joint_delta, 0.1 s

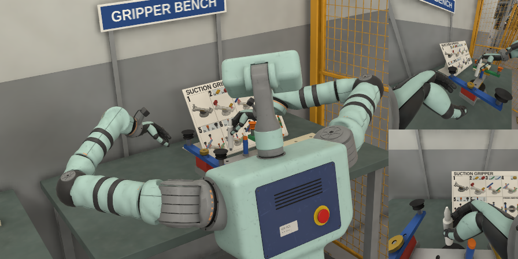R joints 100 89 -92 114 -124 31 -84, 583 -228 188, 24 66 -71, 95 -32 2, 13, tips 12 26 105, 19 52 106, 4 51 105. L joints 81 56 -48 92 127 -65 53, 546 41 232, -37 -63 -68, -87 49 2, 42, tips 13 -12 104, 18 -66 105, 4 -67 105. Torso joints 205. Base. Camera -849 682 845, 83 -44 -36, -49 -87 -7

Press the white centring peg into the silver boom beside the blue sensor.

R475486512530443496546487t504520493i498485495m500495498 L500500500501500500500499t500500500m500500500
